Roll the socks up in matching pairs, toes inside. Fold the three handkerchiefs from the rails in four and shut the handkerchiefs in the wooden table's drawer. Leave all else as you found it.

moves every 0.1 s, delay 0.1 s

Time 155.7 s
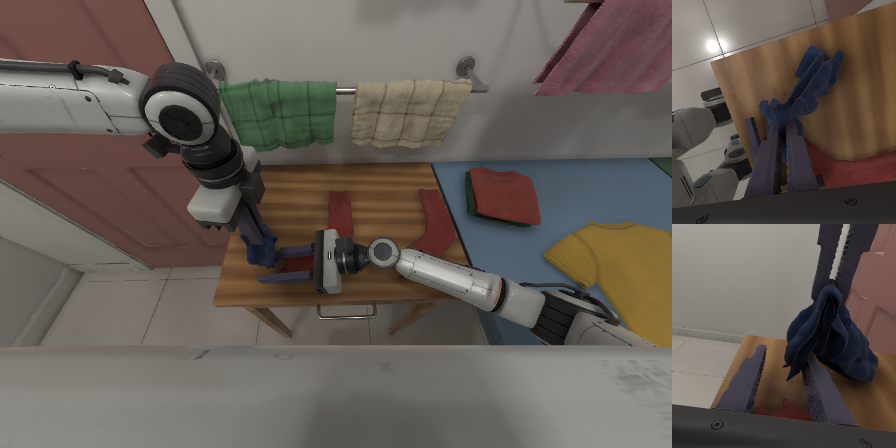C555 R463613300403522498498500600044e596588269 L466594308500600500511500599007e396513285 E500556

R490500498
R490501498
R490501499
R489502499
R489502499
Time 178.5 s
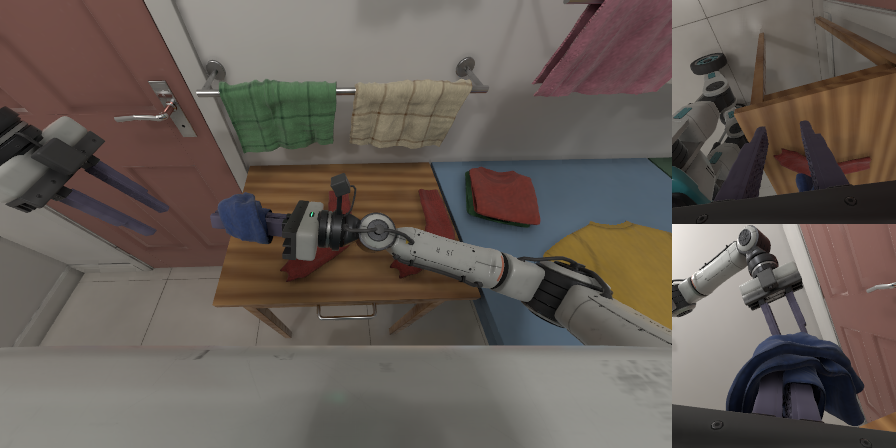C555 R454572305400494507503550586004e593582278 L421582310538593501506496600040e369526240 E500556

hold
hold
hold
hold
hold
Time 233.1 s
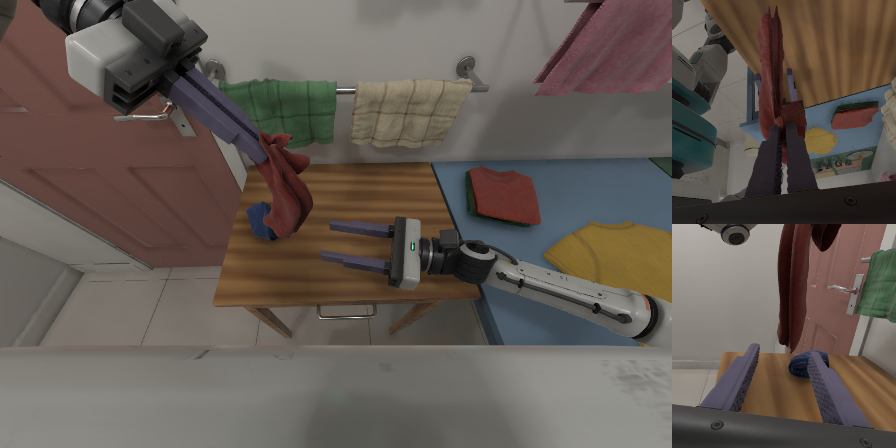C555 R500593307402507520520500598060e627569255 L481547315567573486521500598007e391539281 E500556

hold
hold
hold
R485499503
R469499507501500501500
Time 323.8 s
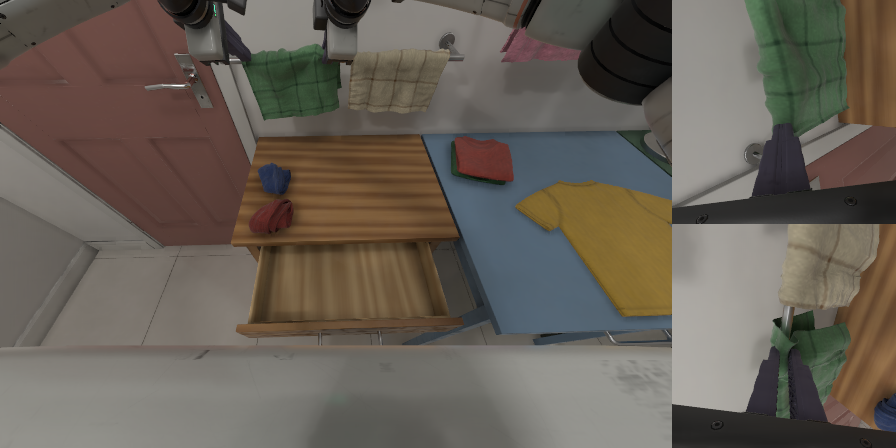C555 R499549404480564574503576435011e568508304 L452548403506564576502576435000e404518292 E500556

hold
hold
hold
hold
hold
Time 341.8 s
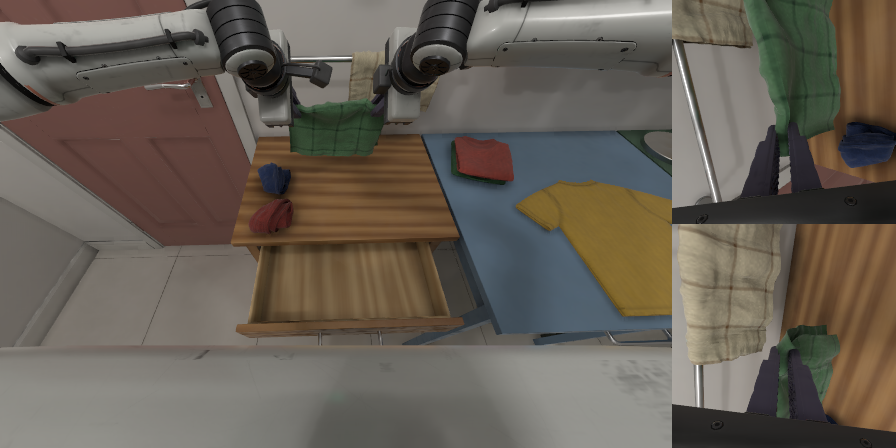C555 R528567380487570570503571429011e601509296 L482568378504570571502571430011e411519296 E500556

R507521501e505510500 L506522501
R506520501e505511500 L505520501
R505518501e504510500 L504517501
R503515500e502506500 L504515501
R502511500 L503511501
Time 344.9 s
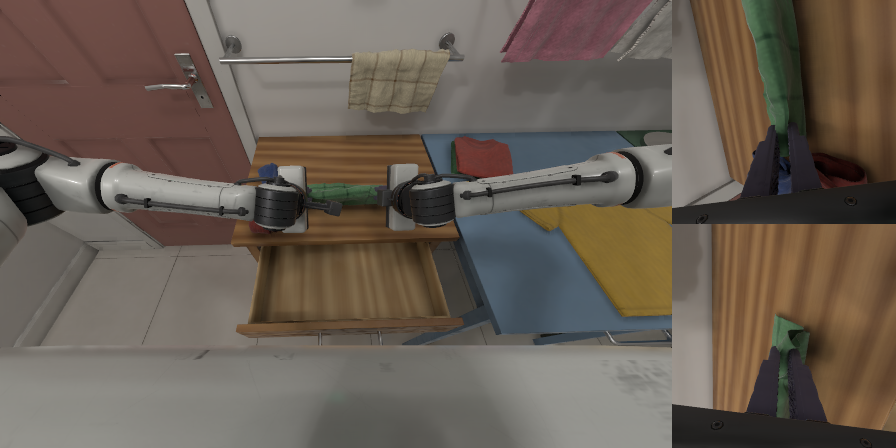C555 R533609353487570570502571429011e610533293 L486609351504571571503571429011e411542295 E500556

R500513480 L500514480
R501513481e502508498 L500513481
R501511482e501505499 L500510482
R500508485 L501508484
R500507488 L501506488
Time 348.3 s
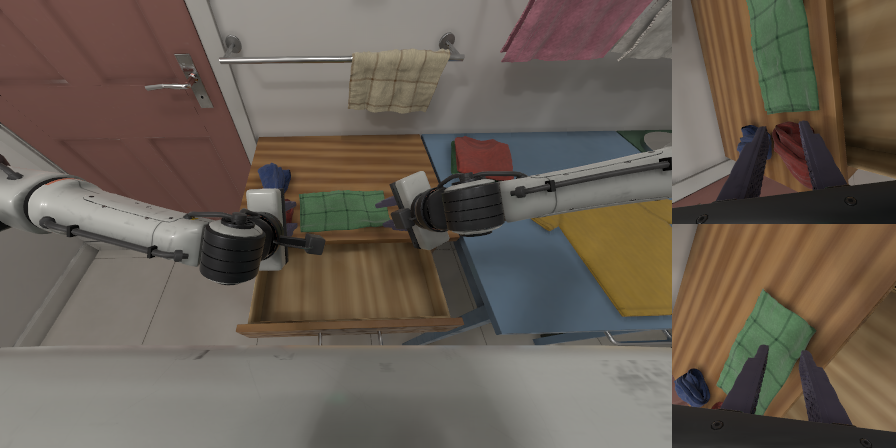C555 R534605333478581554543558430038e617520287 L479599328504571571503570429038e402540291 E500556

R498499507495485492503 L488488500500500501504
R498500507495485492500 L486489500
R499500508496485492500 L484489501500500500500e482488487
R499501509496485492500e488491506 L483489502e481488484
R498501510495485492503e489499508 L481489505500500500503e479489483
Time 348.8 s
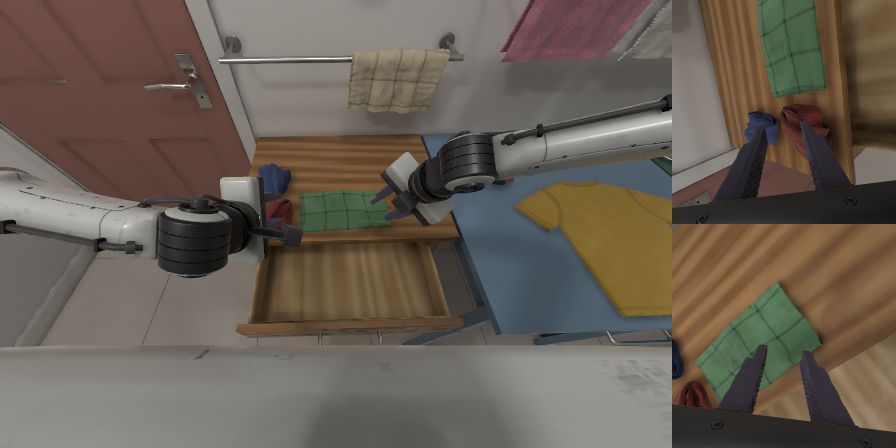C555 R533605337478589540569543442041e612511289 L471593327504571570503570429042e394535285 E500556

R498501512495484492500e487501509 L480490506
R499501512495484491500 L479490507
R499501512495484491500 L479490508
R498501512495484492500 L478491508500500500503
R499501511495485492500 L479491508
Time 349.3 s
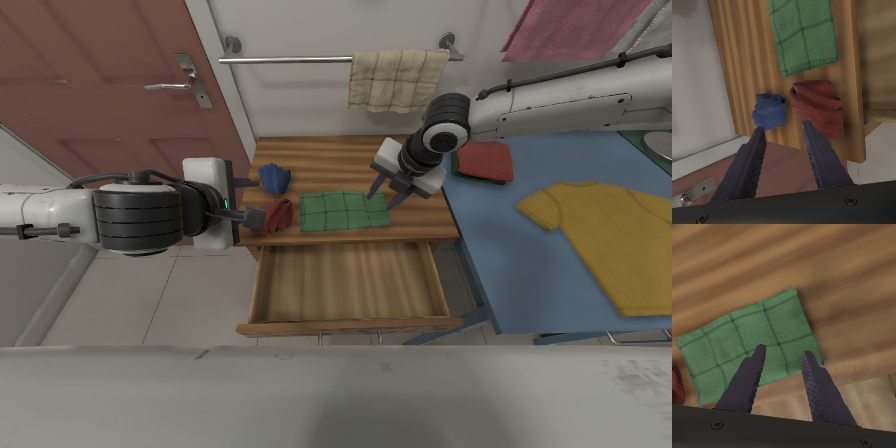C555 R532605343483595525589526462044e604510294 L460587330504571570503570429045e383530274 E500556

R499500511496485492504 L480491508
R499501510496484492500 L482492508
R499502509495484492500 L483493508
R499503507496487493500 L485494507
R499504506497490494500 L487494506500500500503
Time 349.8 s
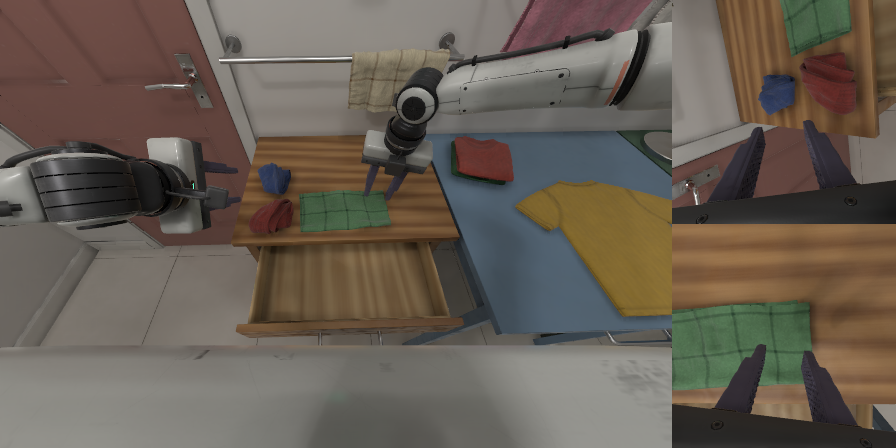C555 R531606349493599512599509488044e594513300 L450582335504571570502570429048e376528262 E500556

R499506506498491495500 L489494505
R499508505498491496500 L490495504
R499506503498495497500e490502503 L493497503
Re495498501 L498499501501500500503
hold
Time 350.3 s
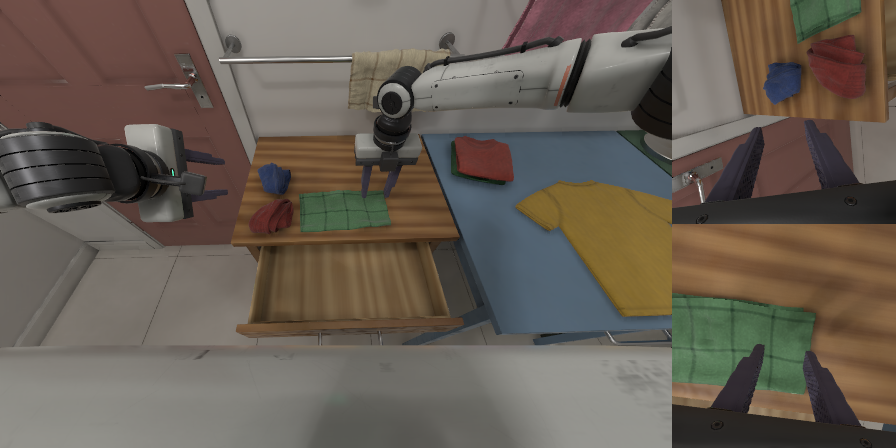C555 R531609352500600507600500504048e586516303 L444580337504571570502570429051e374527256 E500556

R500500500501500500500
hold
hold
hold
hold
R500506499499499500500
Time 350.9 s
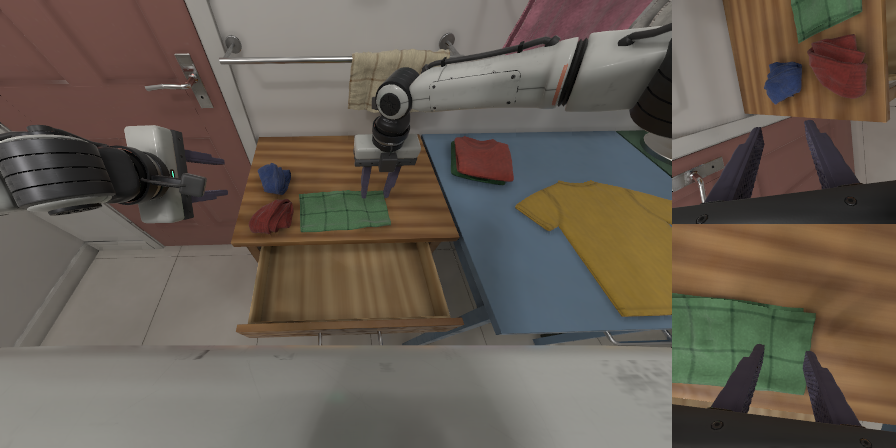C555 R531609352500600507600500504048e586516303 L444580337504570571502571430051e374527256 E500556

R499512498
R498515497499498500500
R498515496
R498515496499498500500
R498514497
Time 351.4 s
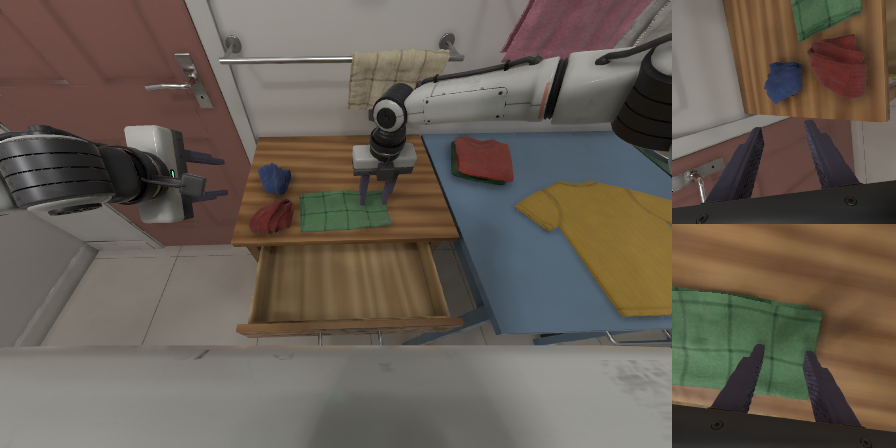C555 R530616350500600506600500507048e585519304 L444580337504570571502571430051e374527256 E500556

R499508499500499500500
hold
hold
hold
R500500500
R500503500
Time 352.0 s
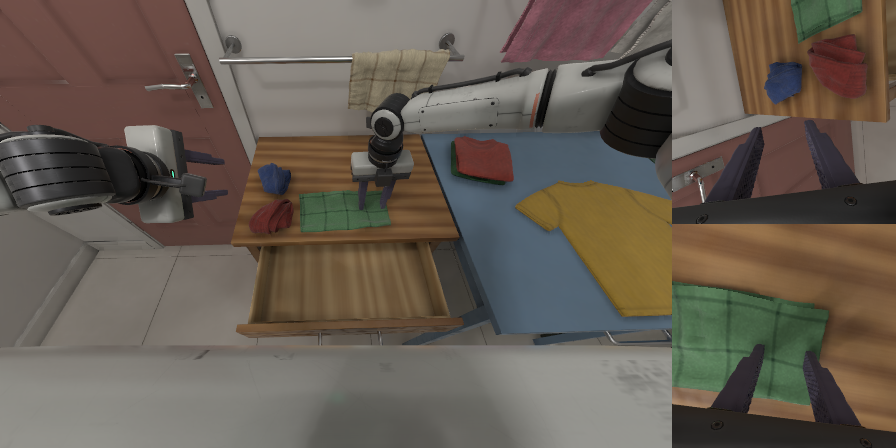C555 R530619350500600505600500508048e584522304 L444580337504570571502571430051e374527256 E500556

R500505500
R500504500
R500503500
hold
hold
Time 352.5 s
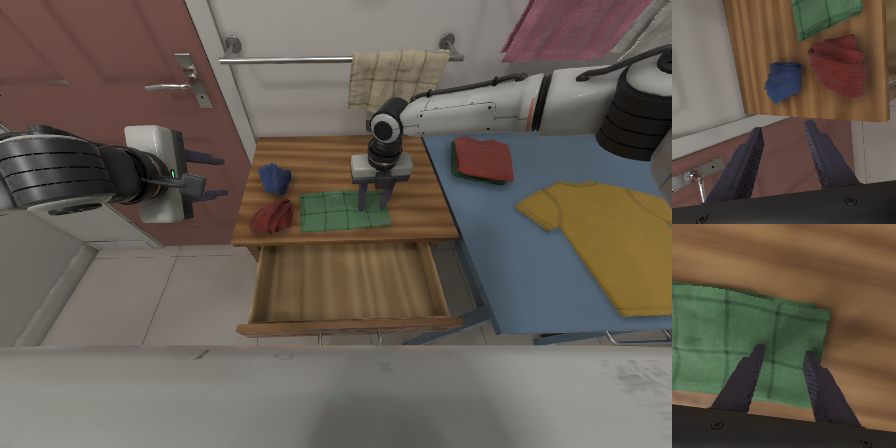C555 R530621349500600505600500508048e584523304 L444580337504570571502571430051e374527256 E500556

R500501500
hold
R500502500
R500502501500500500492
hold
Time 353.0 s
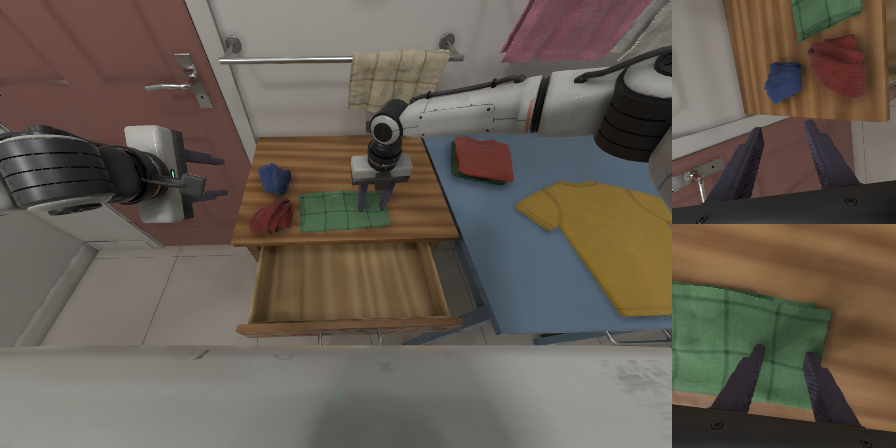C555 R530621350500600505600500508048e584523304 L444580337504570571502571430051e374527256 E500556

R500500500
R500500500500500500490
R500501500
hold
R500501500500500500490
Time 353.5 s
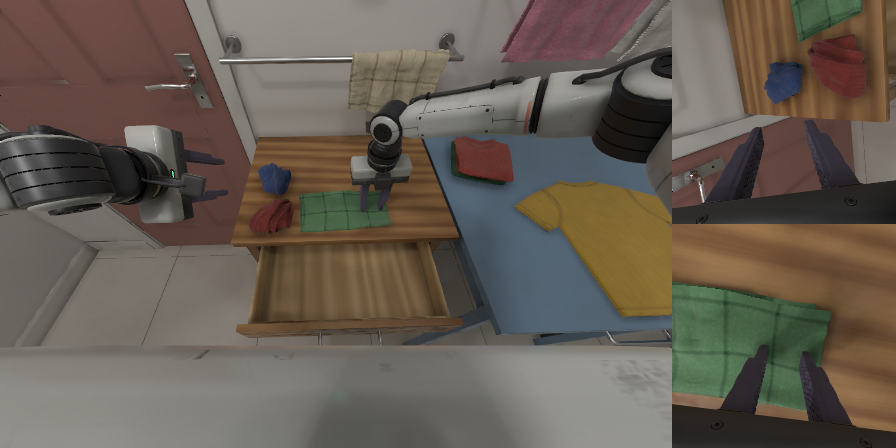C555 R530622350500600505600500508038e584523304 L444580337504570571502571430051e374527256 E500556

R500502500500500500490
R500502500500500501504
hold
R500503500500500500494
R500503500500500500490
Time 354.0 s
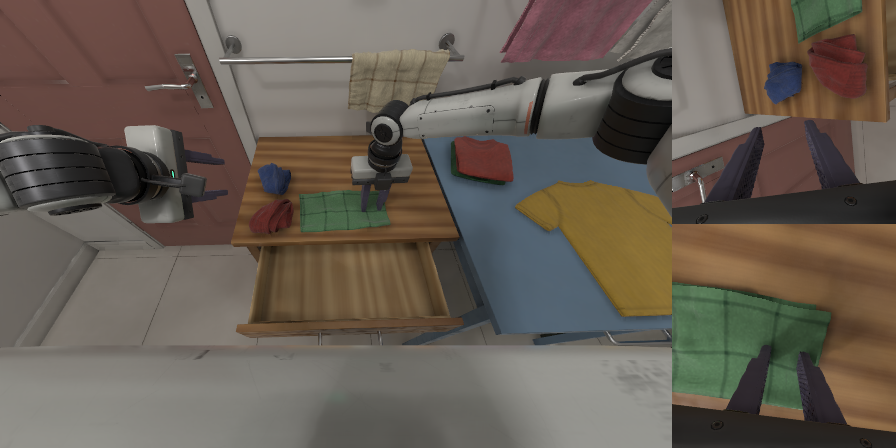C555 R530622350499600505600500508032e584524304 L444580337504570571502571430051e374527256 E500556

R500503500500500500490
hold
R500503499500500500490
R500503499500500500490
R500503499499500501490
hold
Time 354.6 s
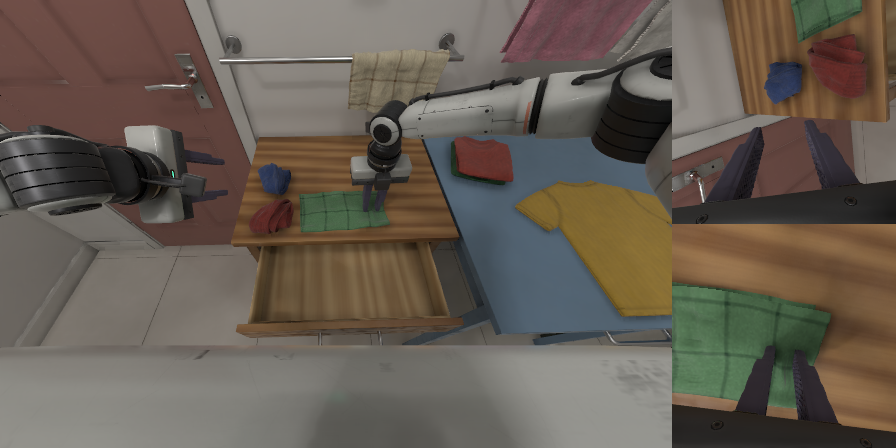C555 R530622350500600506600500508023e584524304 L444580337504570571502571430051e374527256 E500556

R500503500500500500500
R500503500500500500503
R500503499500500500495
hold
hold
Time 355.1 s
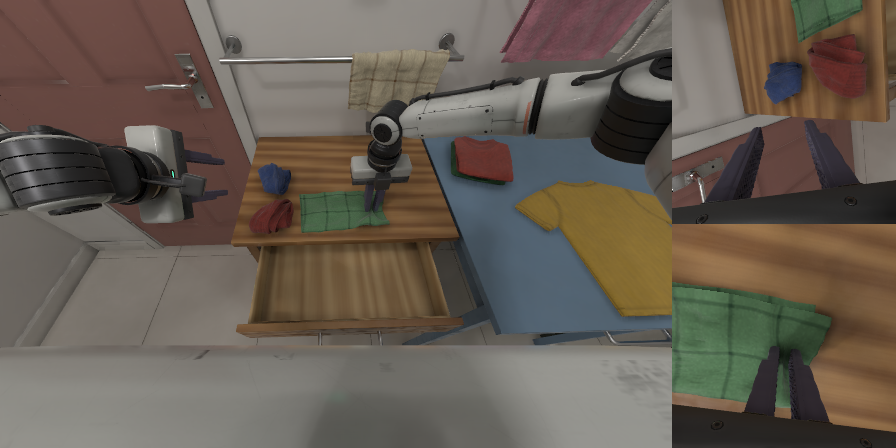C555 R530622350500600505600500508013e584524304 L444580337504570571502571430051e374527256 E500556

R500503500500500500504
hold
hold
R500503500499500501495
hold
R500503500500500500500
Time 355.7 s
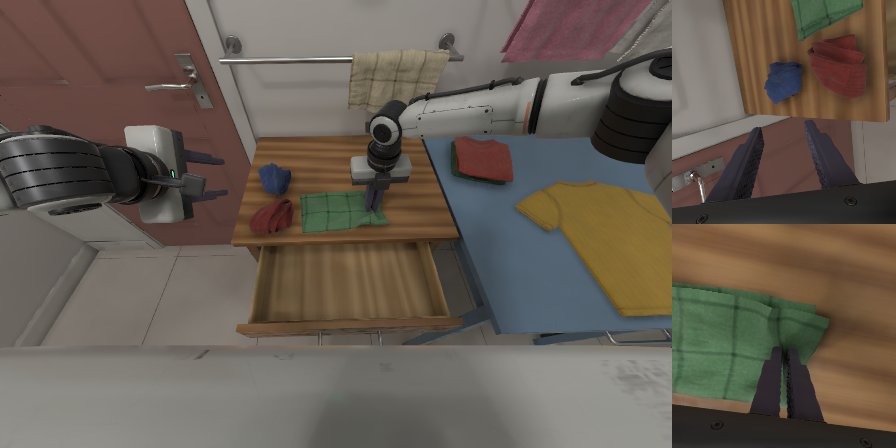C555 R530622350500600505600500508007e584524304 L444580337504570571502571430051e374527256 E500556

hold
hold
R500502499
hold
R500503500
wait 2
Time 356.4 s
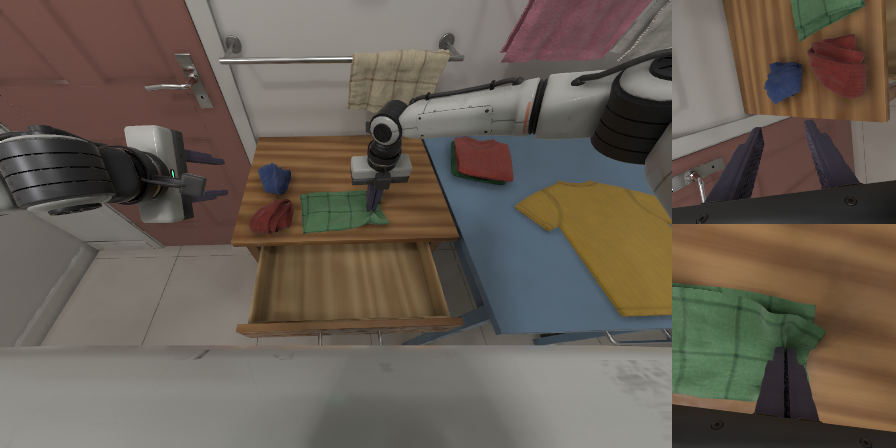C555 R530622350500600505600500508002e584524304 L444580337504570571502571430051e374527256 E500556

R500503499500500500512
hold
R500502499
hold
hold
R501502500
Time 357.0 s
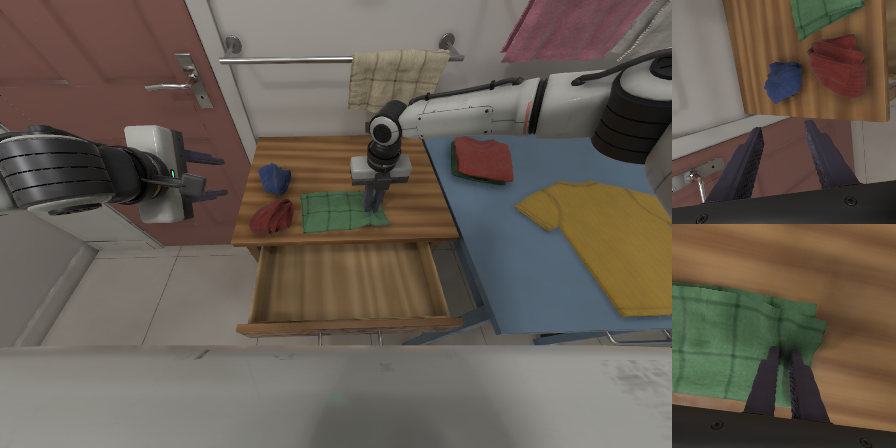C555 R529622350500600505600500508014e584524304 L444580337504570571502571430051e374527256 E500556

R501502500500500500508
hold
R501503500500500500509
R501502500
R501502500499500500508
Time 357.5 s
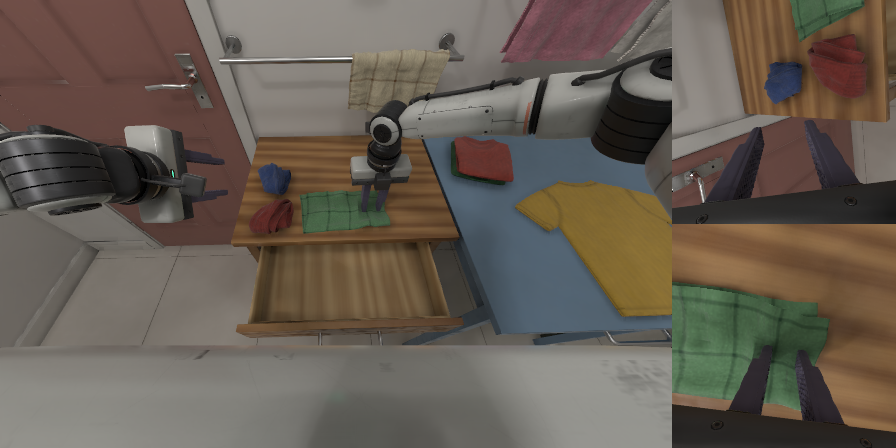C555 R529622350500600506600500508030e584524304 L444580337504570571502571430051e374527256 E500556

hold
R500502500500500500508
hold
R500502499500500500503
hold
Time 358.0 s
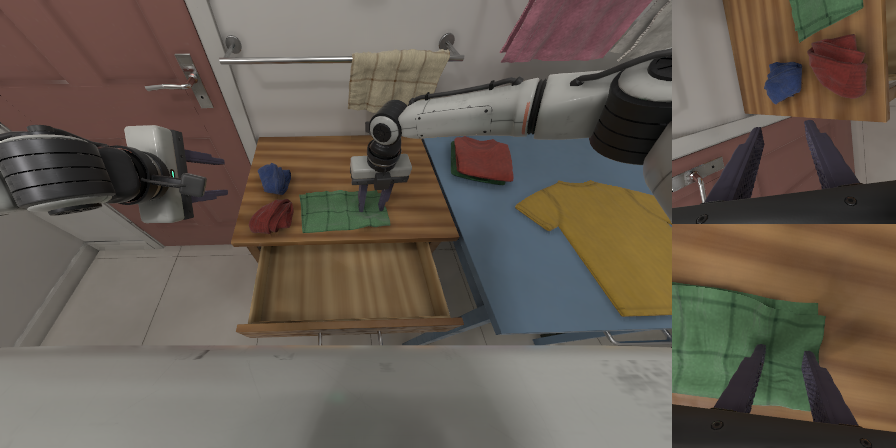C555 R530622350500600505600500508045e584524304 L444580337504570571502571430051e374527256 E500556

R501501500
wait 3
R500495500
R500491500
R500490500
R500493500500500501506
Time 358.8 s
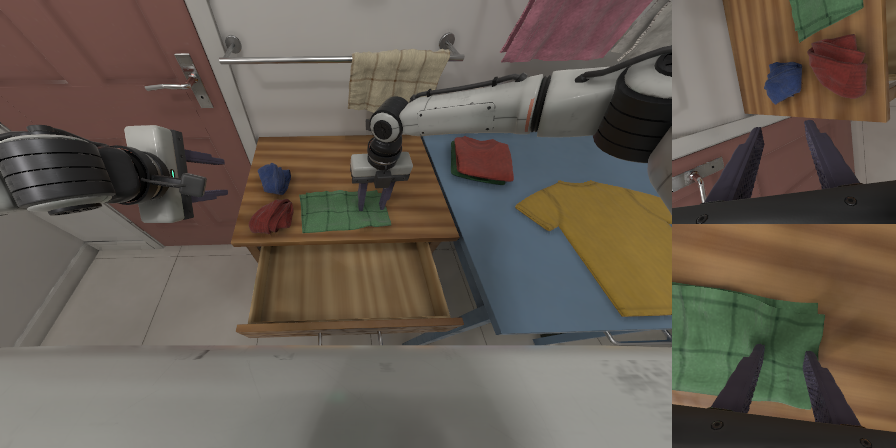C555 R530620350500600505600500508048e584523304 L444580337504570571502571430051e374527256 E500556

R501496500
R502499500500500502513
R505500500500500502500
R508500500500500502510
R509500500500500503500
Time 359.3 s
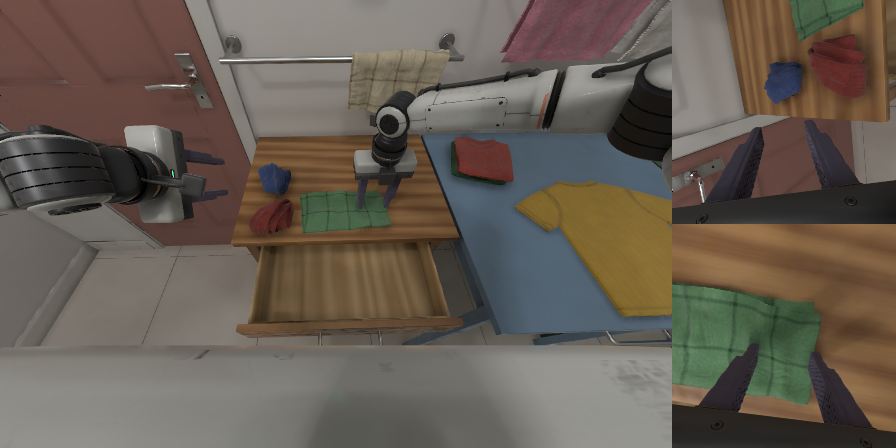C555 R531618350497600505600502508061e587522303 L444580337504570571502571430051e374527256 E500556

R509500499
R506500499500500501500
hold
hold
hold
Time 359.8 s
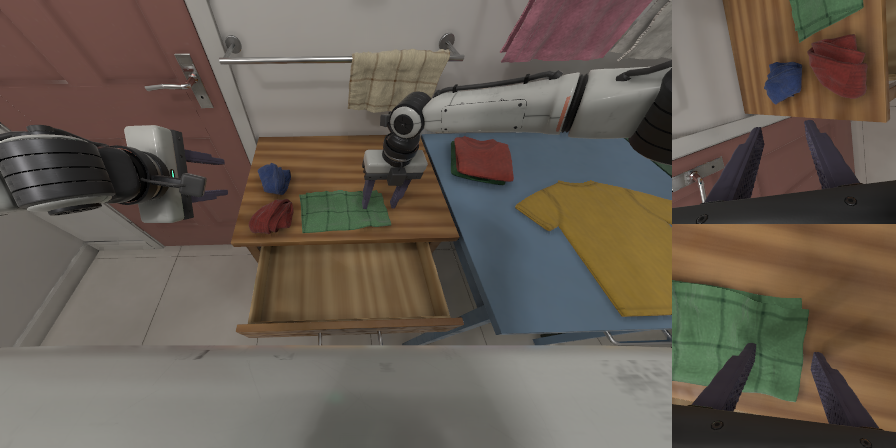C555 R534618350494600505600505508068e592523302 L444580337504570571502571430051e374527256 E500556

R500502500
R500505500
R500507500
R500506500
R500505500
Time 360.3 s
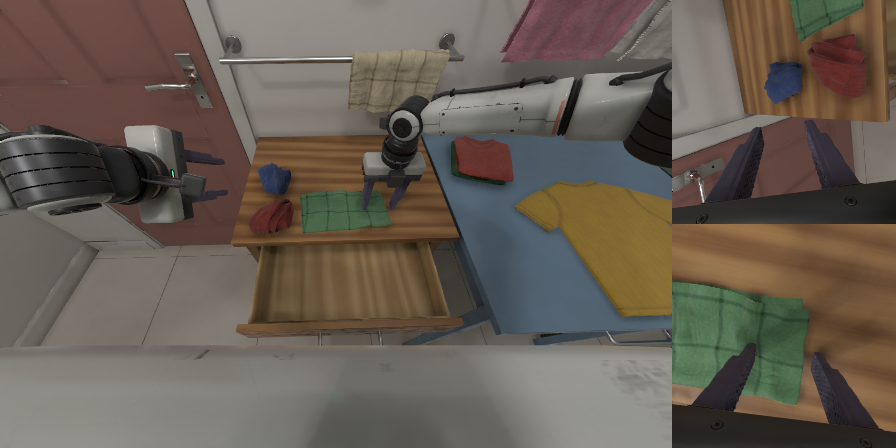C555 R534620350494600505600505508068e592524302 L444580337504570571502571430051e374527256 E500556

R500505500
hold
hold
R500501500
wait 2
R500501500
R500502500
hold
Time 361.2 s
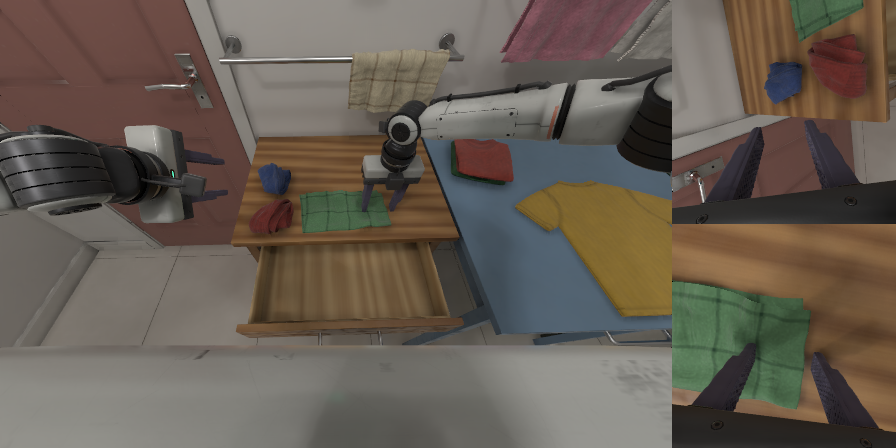C555 R534622350495600505600505508068e591525302 L444580337504570571502571430051e374527256 E500556

R500502500500500501493
hold
hold
hold
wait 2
R498502500500500501493
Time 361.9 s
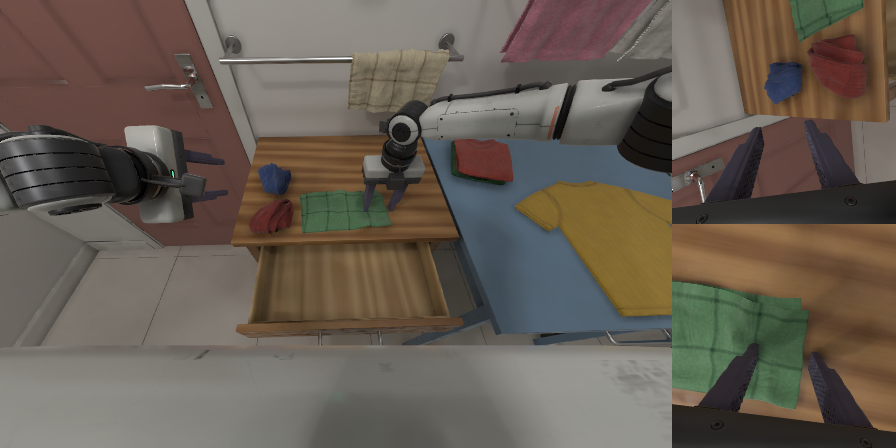C555 R535622350495600505600505508062e591525302 L444580337504570571502571430051e374527256 E500556

R496502500
R494501499500500501492
R493501499
R494501500500499501490
R495502500500500501490
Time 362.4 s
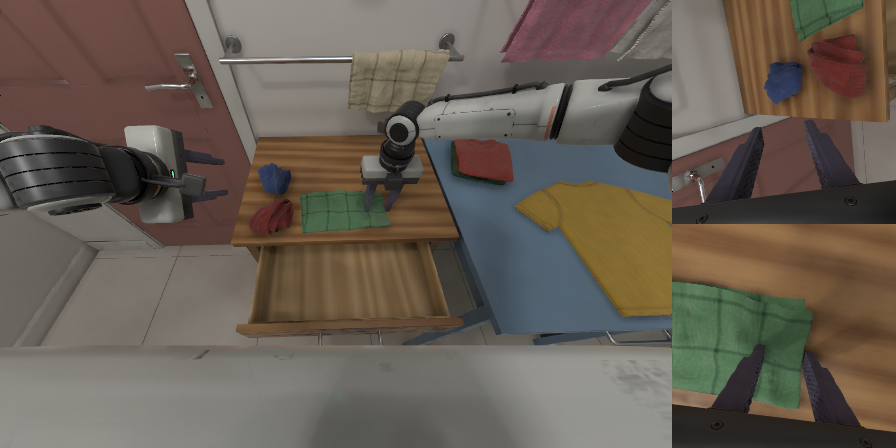C555 R533622350495600505600505508048e591525303 L444580337504570571502571430051e374527256 E500556

R495501500500500501494
R494502500
R494502500500500501492
R493502500
R494502499500500501493
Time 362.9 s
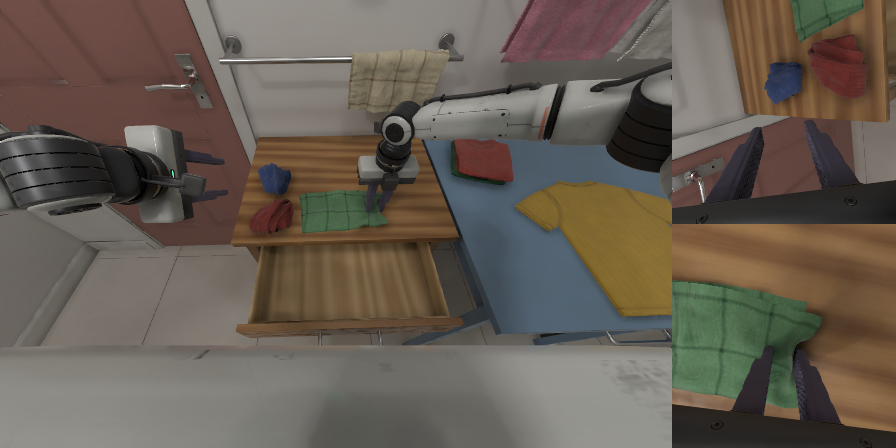C555 R532622350495600505600505508026e589525303 L444580337504570571502571430051e374527256 E500556

R494501499
R496501500500500500492
R497502500
R497502500500500500496
R496502500
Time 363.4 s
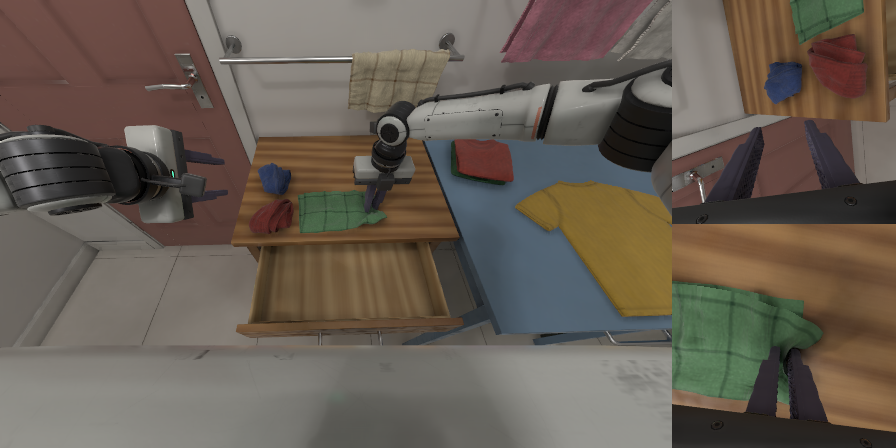C555 R529622349495600505600505508011e588526304 L444580337504570571502571430051e374527256 E500556

R496502500500500500495
R496503499
R497502499
R497502500
R497502500
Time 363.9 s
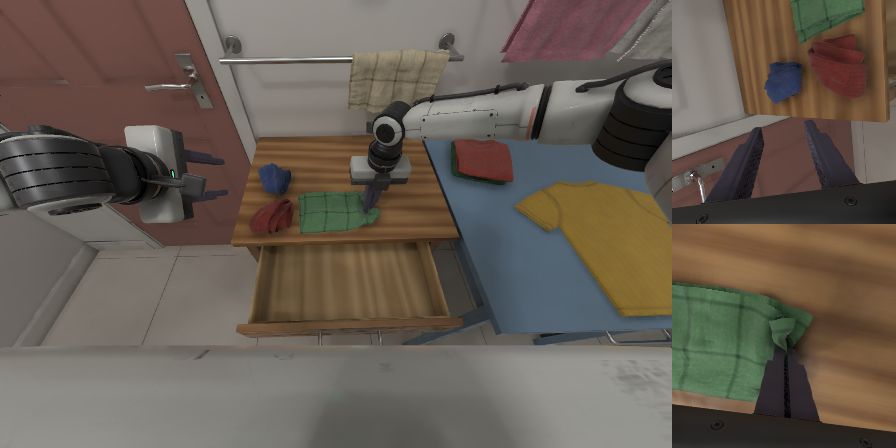C555 R527622349494600505600505508002e586526304 L444580337504570571502571430051e374527256 E500556

hold
hold
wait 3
R500496500
R499491500
R498486500
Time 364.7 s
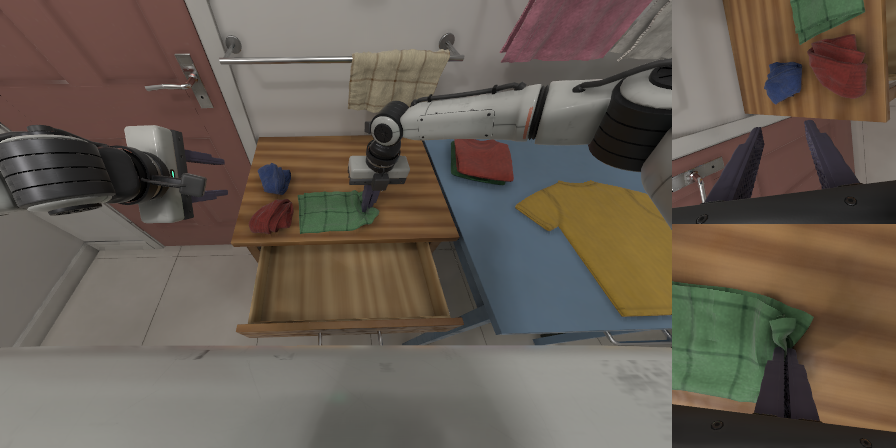C555 R526621349494600505600505508002e586526304 L444580337504570571502571430051e374527256 E500556

R498484499
R498483500
R498483500
R499485500
R499487500
